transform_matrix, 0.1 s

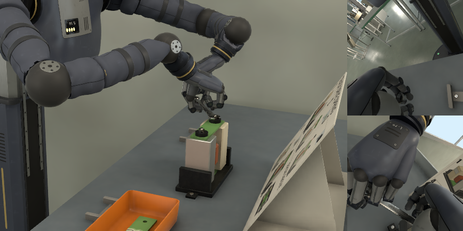R 507 44 137, -2 15 -99, 69 72 10, 10, tips 18 29 106, 18 64 108, 7 44 74, -10 40 66, -21 39 59. L 447 108 136, 9 -11 -99, 74 68 0, 4, tips 15 -36 124, 23 -54 124, 6 -55 124, -10 -40 66, -22 -39 60. Base. Camera 1103 -1195 585, -46 83 -32, 87 50 3
right matrix: -0.725 0.689 -0.018 0.507 0.679 0.718 0.153 0.044 0.118 0.099 -0.988 0.137; gripper: 0.010; thumb: 0.018 0.029 0.106; index: 0.018 0.064 0.108; middle: 0.007 0.044 0.074; ring: -0.010 0.040 0.066; little: -0.021 0.039 0.059
left matrix: -0.669 0.737 0.094 0.447 0.729 0.676 -0.109 0.108 -0.143 -0.004 -0.990 0.136; gripper: 0.004; thumb: 0.015 -0.036 0.124; index: 0.023 -0.054 0.124; middle: 0.006 -0.055 0.124; ring: -0.010 -0.040 0.066; little: -0.022 -0.039 0.060
base: 0.000 0.000 0.000

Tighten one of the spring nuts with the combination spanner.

right matrix: -0.730 0.683 -0.019 0.507 0.673 0.724 0.153 0.043 0.118 0.099 -0.988 0.137; ring: -0.010 0.040 0.065
left matrix: -0.712 0.695 0.100 0.443 0.687 0.719 -0.103 0.102 -0.143 -0.005 -0.990 0.136; gripper: 0.003; index: 0.023 -0.053 0.123; middle: 0.007 -0.054 0.123; little: -0.021 -0.039 0.060
base: 0.000 0.000 -0.001
